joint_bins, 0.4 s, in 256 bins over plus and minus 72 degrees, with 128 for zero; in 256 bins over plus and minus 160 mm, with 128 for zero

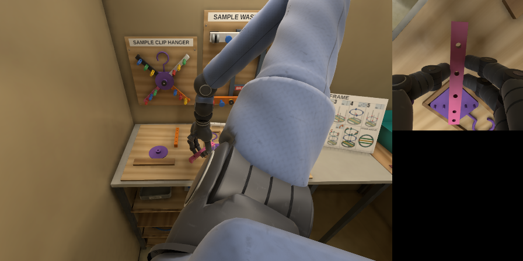R joints 20 124 -65 130 -38 -1 131, 297 -716 909, 6 -2 -100, 91 -42 6, 14, tips 0 -20 176, 15 16 177, -15 16 177. Torso joints 721. Base. Head -70 37. Camera 95 -105 1550, 27 -74 -62, -94 -34 0

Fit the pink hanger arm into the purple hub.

128 128 127 128 129 127 128 0 128 128 128 128 128 128 128 128 128 128 128 128 128 128 128
